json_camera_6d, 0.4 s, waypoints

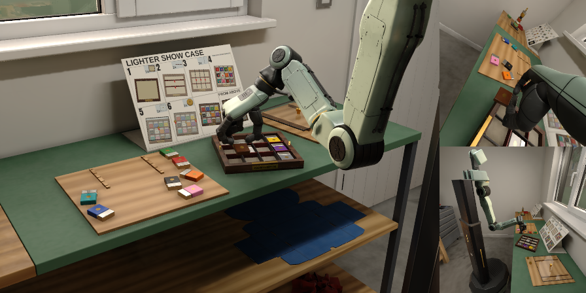R 53 -8 1384, -5 87 48, -96 9 -26, 18, tips 23 30 129, 23 81 131, 8 54 76, -14 51 68. Base. Camera 629, 1 -92 -40
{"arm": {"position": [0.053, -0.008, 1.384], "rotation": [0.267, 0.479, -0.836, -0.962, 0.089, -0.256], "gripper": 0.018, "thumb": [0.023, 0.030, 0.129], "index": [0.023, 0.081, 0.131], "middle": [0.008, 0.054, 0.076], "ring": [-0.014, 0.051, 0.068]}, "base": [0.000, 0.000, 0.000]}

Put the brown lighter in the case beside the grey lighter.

{"arm": {"position": [0.138, -0.018, 1.446], "rotation": [0.182, 0.535, -0.825, -0.983, 0.071, -0.171], "gripper": 0.003, "thumb": [0.024, 0.048, 0.122], "index": [0.026, 0.063, 0.123], "middle": [0.008, 0.054, 0.076], "ring": [-0.014, 0.050, 0.068]}, "base": [0.000, 0.000, 0.000]}
